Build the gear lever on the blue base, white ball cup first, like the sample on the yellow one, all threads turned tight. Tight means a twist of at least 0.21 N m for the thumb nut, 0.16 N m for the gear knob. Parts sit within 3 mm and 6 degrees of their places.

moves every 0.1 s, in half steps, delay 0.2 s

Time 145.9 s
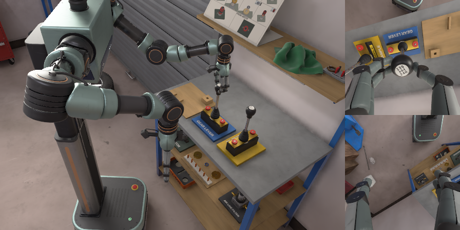C542 R503692407500600500503500600126t500425646i512574647m488574647e436600377 L566718543500600499481501598038t500528645i512473647m488474647e489676554

L497502503502610501500
L497502500502612501500
L497502500500612500500
L496502502500610500500
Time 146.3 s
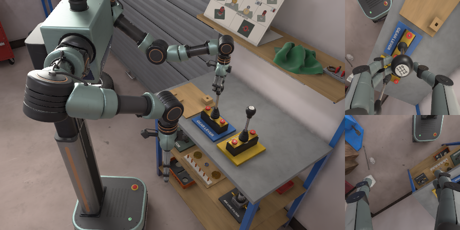C542 R503692407500600500503500600126t500425646i512574647m488574647e436600377 L567718543500600500548500587038t500528645i512473647m488474646e489676554

L496502502500598500500
L496502502500582500500
L497502503500548500500
L497502503500520500500
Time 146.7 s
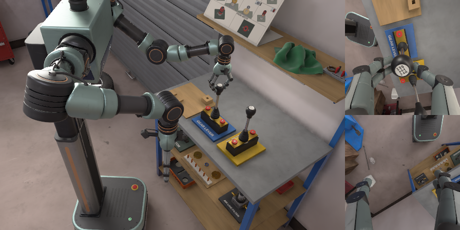C542 R503692407500600500503500600126t500425646i512574647m488574647e436600377 L566718543500600500596500529038t500528645i512473647m488474646e489675554

hold
hold
L497502503500496500500t500485496i500513497m500512497
L497502503500494500500t500495499i500504499m500504499
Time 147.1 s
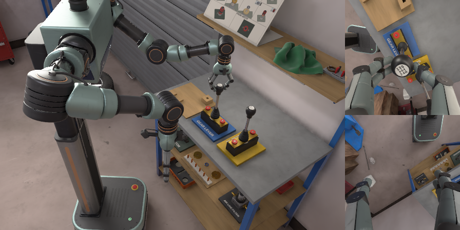C542 R503692407500600500503500600126t500425646i512574647m488574647e436600377 L567718543499600500600501508038t500528645i512473647m488474646e489675554

L497502503500488500500t500501500i500499500m500499500
L497502503500480500500t500502500i500498500m500498500
L497502503500458500500t500503500i500497500m500497500
L497502503500434500500t500504500i500496500m500496500
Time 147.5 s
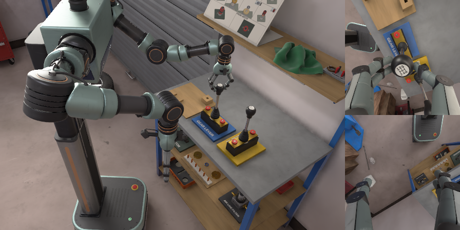C542 R503692407500600500503500600126t500425646i512574647m488574647e436600377 L567718543499600500599500514041t500530645i512471647m488473647e489675554

L496500505500410500500t500505500i500495500m500494500
L495498503500398500500
L495496503498392499500t500502500i500498500m500497500
L496496502498388499500
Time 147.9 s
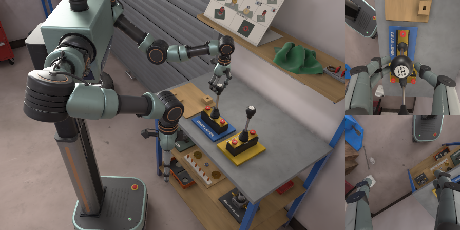C542 R503692407500600500503500600126t500425646i512574647m488574647e436600377 L567719543499600500578500562050t500534645i512467647m488468647e489675554

L497498503500388500500
L497498503500388500500
L497498503500388500500
L495498503500390500500
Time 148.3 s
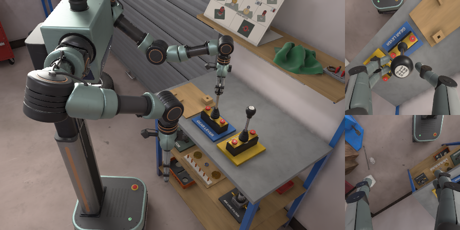C542 R503692407500600500503500600126t500425646i512574647m488574647e436600377 L566719543500600500508500600052t500535645i512466647m488466647e489676554

L495498503500390500500
L496496502500388500500
L496496502500388500500
L496498502498388499500
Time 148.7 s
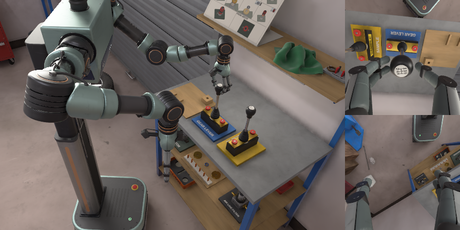C542 R503692407500600500503500600126t500425646i512574647m488574647e436600377 L566718543500600500434500575052t500535645i512466647m488466647e489676554

L496498502498390499500
L496498502500388500500
L497498500500388500500
L497498500500388500500
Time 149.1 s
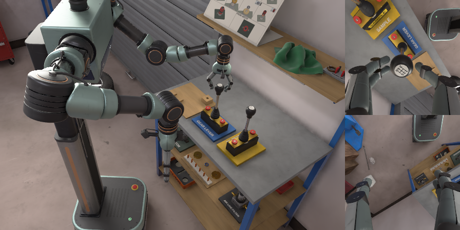C542 R503692407500600500503500600126t500425646i512574647m488574647e436600377 L566718543500600500400500503052t500535645i512466647m488466647e488677554

L497498500500388500500
L497498500500388500500
L499498502500388500500
L499496502500388500500
